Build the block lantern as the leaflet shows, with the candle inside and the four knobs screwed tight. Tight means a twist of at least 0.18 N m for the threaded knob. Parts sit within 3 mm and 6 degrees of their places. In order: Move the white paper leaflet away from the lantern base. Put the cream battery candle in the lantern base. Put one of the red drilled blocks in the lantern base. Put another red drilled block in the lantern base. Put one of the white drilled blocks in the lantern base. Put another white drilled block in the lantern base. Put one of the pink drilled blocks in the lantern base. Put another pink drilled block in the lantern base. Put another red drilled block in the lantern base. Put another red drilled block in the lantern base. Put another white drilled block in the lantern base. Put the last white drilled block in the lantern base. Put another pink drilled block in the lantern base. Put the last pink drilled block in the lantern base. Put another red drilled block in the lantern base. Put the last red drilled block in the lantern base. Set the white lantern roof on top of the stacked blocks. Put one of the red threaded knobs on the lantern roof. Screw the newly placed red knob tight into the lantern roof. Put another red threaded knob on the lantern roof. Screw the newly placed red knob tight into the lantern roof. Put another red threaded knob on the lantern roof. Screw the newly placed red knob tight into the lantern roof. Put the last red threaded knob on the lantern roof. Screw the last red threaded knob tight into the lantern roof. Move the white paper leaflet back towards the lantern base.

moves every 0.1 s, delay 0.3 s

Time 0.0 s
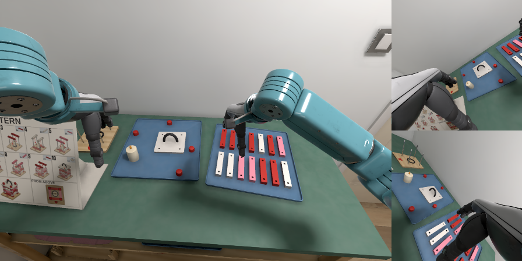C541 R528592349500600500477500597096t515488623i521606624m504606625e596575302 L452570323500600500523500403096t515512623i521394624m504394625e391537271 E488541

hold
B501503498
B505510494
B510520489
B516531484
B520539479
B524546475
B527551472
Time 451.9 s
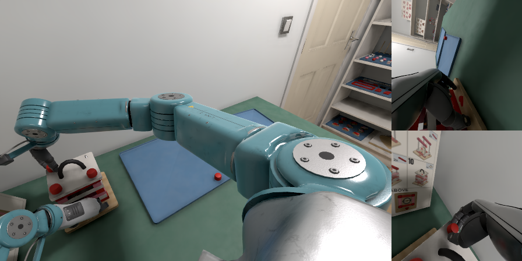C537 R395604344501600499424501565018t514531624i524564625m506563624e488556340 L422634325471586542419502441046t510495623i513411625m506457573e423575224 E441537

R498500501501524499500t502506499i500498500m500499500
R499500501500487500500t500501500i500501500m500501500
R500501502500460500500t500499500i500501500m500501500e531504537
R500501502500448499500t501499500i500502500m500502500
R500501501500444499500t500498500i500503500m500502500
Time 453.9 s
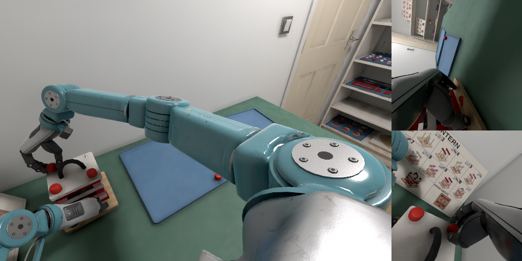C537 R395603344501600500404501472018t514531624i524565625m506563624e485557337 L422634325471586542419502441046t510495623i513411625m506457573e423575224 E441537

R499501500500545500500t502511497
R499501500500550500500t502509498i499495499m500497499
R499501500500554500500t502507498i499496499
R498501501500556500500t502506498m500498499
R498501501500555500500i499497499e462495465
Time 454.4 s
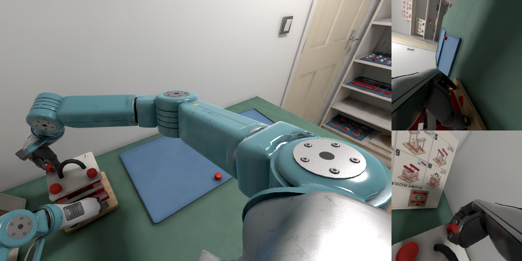C537 R395603344501600500410501543018t514531624i524564625m506563625e490556342 L422634325471586542419502441046t510495623i513411625m506457573e423575224 E441537

R498501501500552500500t502506499m500499500
R499500500501543499500t503509498
R500500500501525499500t503512497i500497499m500498499
Ri500497500
Rt503509498
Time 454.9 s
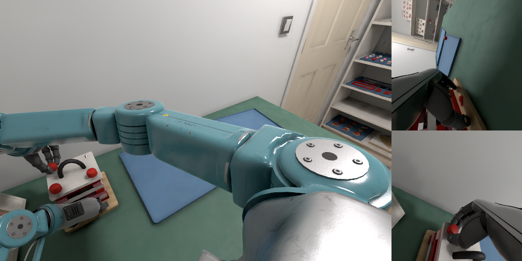C537 R395603344500600499483500599019t513529624i524563625m506563625e474554327 L422634325471586542419502441046t510495623i513411625m506457573e423575224 E441537

hold
R499501501t504508498i499497499
Rt504506498i499498499m500498499
Rt504505499i500499500m500499500
Rt502504499i500499500
Rt500501500i500499500m500499500
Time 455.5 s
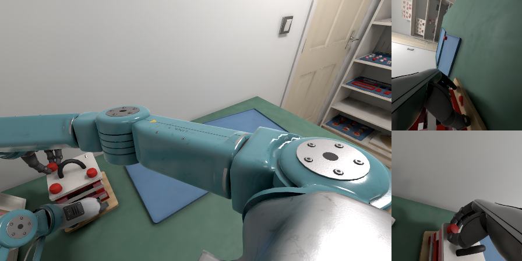C537 R395603344500600501497499600018t514530624i524564625m506563625e469553320 L422634325471586542419502441046t510495623i513411625m506457573e423575224 E441537

R498502501499495499500t499500500i500501500m500501500
R498502501499477499500t500499500m500502500
R500502501499460500500t500499500i500502500m500503500
R501502501499450500500t500498500i500503500e539503544
R501501501499446499500t500498500m500502500
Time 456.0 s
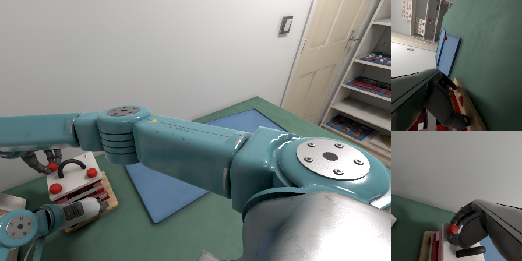C537 R394603344500600501490499600021t513528624i524564625m506564625e470554320 L423634325471586542419502441046t510495623i513411625m506457573e423575224 E441537

R501501501499444499500
R501502501498445500500i500501500e526500521
R500501501498449500500
R499500502499454501500t501500500m500501500
R499501502499457501500t501503500i500497500m500497500
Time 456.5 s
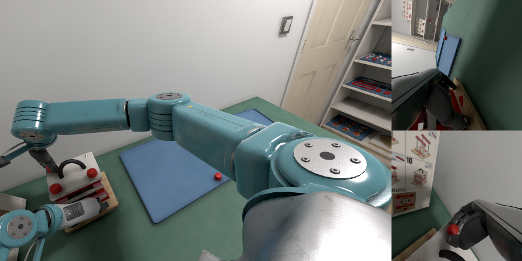C537 R395604344501600501414501551027t514526624i524568625m506567625e487556339 L422634325471586542419502441046t510495623i513411625m506457573e423575224 E441537

R499501502499463500500i500498500m500499500
R499501501499469500500t501507499i500496499m500497499
R499501501500472500500t501501500i500499500m500499500
R499501501500474500500t501505499i500497499m500497499
R499500501500492500500t500509498i499495499m500496499
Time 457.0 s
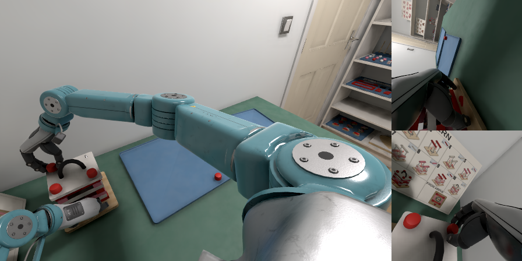C537 R395604344501600500403501476023t515528624i524566626m506566625e488556340 L422634325471586542419502441046t510495623i513411625m506457573e423575224 E441537

R499500500501514500500t500512496i499494498m500494498
R500501501501526500500e526502523
R499501501500528500500t501512497i499495499
R499501500500532500500m500495498
R500501500500538500500e511505507
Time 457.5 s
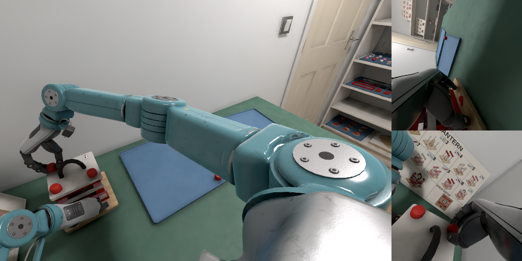C537 R395604344501600500406501466018t515530624i524563625m506564625e483556336 L422634325471586542419502441047t510495623i513411625m506457573e423575224 E441537

R500501500499543500500t502512497
R499501501499547500500
R499501500500550500500t502509498i499496499m499495499
R498501500501554500500t502508498i500497499m499496499
R498501500500556500500t502507498
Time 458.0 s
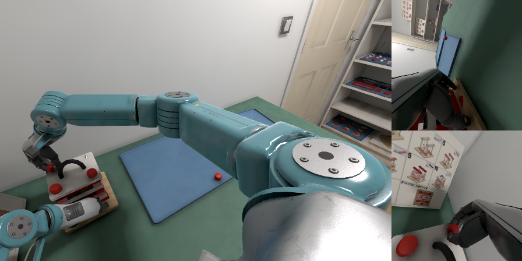C537 R395604344501600500405501531018t515530624i524563625m507564625e491556342 L422634325471586542419502441047t510495623i513411625m506457573e423575224 E441537

R499501500500554499500i500498499m500497499
R498501501500551499500t502507498m500498499
R499501500t501504499i500499500m500499500
R500501500501491499500t500501500i500500501m499500500
R501501501500462499500t500499500i500501500m500500499
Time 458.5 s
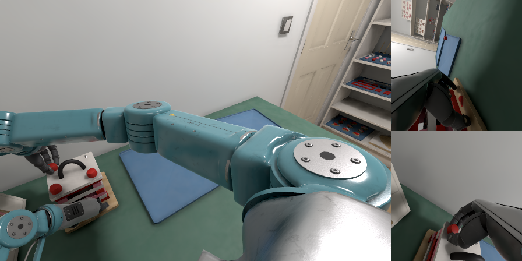C537 R395604344500600499463501593019t515529624i524562625m506563625e477556330 L422634325471586542419502441047t510495623i513411625m506457573e423575224 E441537

R501501501499449499500t500498500i500502500m500501500e538504541
R501501501499444500500t499498500i500503500m500502500
R501501501499443500500t499498500i500503500m500503500
R501501501499444500500m500502500e523497518
R500501501499449500500i500502500
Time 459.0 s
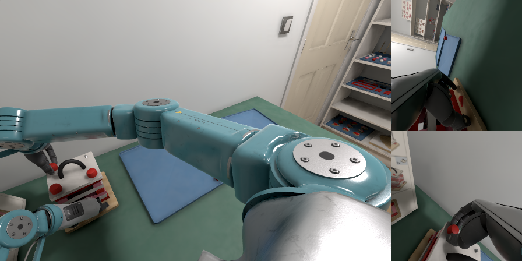C537 R394603344501600500445500584022t516527624i524563625m506565625e481557333 L422634325471586542419502441047t510495623i513411625m506457573e423575224 E441537

R499500503499454501500t500499500m501501500
R499502502499459500500t500504500i500497501m501497501
R499501501499466500500t501505499i500499500m501499500
R499500501499470500500t500502500
R499500502500472500500t500501500i500498500m500499500
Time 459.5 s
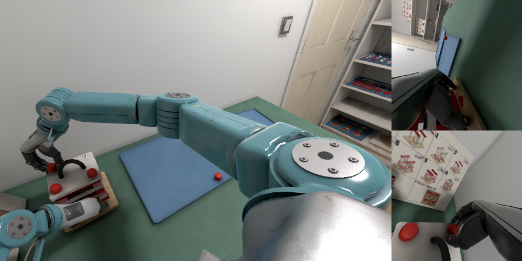C537 R395604344501600501400501503026t515526624i524567625m506567625e490557342 L422634325471586542419502441046t510495623i513411625m506457573e423575224 E441537

R498501501500481500500t500506499i499496499m500496499
R499501500500502500500t501511497i499493498m499494498
R500501501501519500500t501513496i499494498m499494498
R500501501501527500500e525503521
R499501500500530500500i499494499
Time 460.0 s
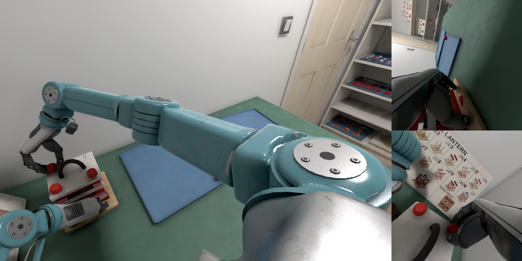C537 R395604345501600500412500453020t515528624i524563625m507564625e480555333 L423634325471586542419502441047t510495623i513411625m506457573e423575224 E441537

R499501500499535500500e515503510
R499501500499539500500e508508504
R499501500500544500500
R499501500500549500500
R499501500500552500500
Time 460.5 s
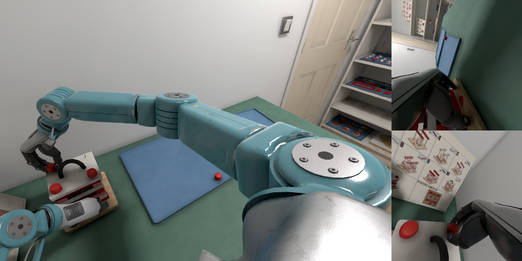C537 R395604344501600500400501506018t514530624i524563625m506563624e490557341 L422634325471586542419502441047t510495623i513411625m506457573e423575224 E441537

R498501500500555500500
R498501500501556500500t502510498i499495499
R498501500501553499500i499496499m500497499
R498501501500545499500t503509498i500497499
R499501500500513499500t501504499i500499500m500499500
